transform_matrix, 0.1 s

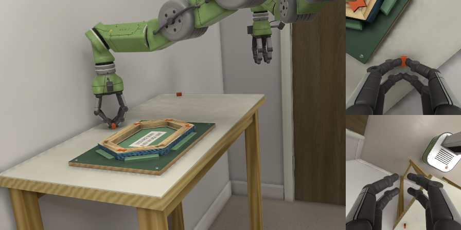R 301 -510 111, 0 0 -100, -47 88 0, 17, tips 18 -17 147, 18 16 147, -18 16 146, -18 -17 147. L 627 71 18, 0 0 -100, 78 63 0, 3, tips 19 10 146, 18 -10 146, -18 -6 145, -18 6 145. Base. Camera -62 1024 326, 44 -86 -25, -90 -43 -9
right matrix: -0.882 -0.471 -0.001 0.301 -0.471 0.882 0.000 -0.510 0.001 0.000 -1.000 0.111; gripper: 0.017; thumb: 0.018 -0.017 0.147; index: 0.018 0.016 0.147; middle: -0.018 0.016 0.146; ring: -0.018 -0.017 0.147
left matrix: -0.625 0.781 -0.001 0.627 0.781 0.625 0.001 0.071 0.001 0.000 -1.000 0.018; gripper: 0.003; thumb: 0.019 0.010 0.146; index: 0.018 -0.010 0.146; middle: -0.018 -0.006 0.145; ring: -0.018 0.006 0.145
base: 0.000 0.000 0.000

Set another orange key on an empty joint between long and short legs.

right matrix: -0.882 -0.471 -0.001 0.300 -0.471 0.882 0.000 -0.510 0.001 0.000 -1.000 0.111; middle: -0.018 0.017 0.147
left matrix: -0.625 0.781 0.000 0.627 0.781 0.625 0.001 0.073 0.001 0.001 -1.000 0.036; gripper: 0.000; thumb: 0.019 0.003 0.143; index: 0.018 0.000 0.141; middle: -0.018 0.001 0.141; ring: -0.018 -0.001 0.141
